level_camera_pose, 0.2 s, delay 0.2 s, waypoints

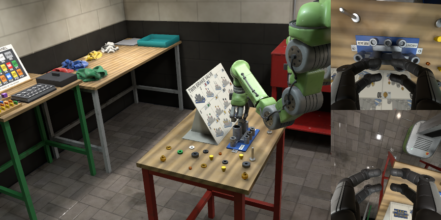R 618 756 1831, 0 100 0, -23 0 -97, 16, tips 19 -16 131, 18 16 131, -18 16 131, -18 -17 131. L 284 787 1553, 0 100 0, -48 0 -88, 16, tips 18 16 131, 18 -17 131, -18 -16 131, -18 16 131. Base. Camera 882, -4 41 91, 100 9 0
R654689708500600500477500403016t500500500i500500500m500500500r500500500 L571697638500600500452500412016t500500500i500500500m500500500r500500500 B500500500

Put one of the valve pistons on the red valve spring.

R654689707500600500477500403016m500501500 L571698611500600499452499412010t500500499i500505498m500504498r500496498
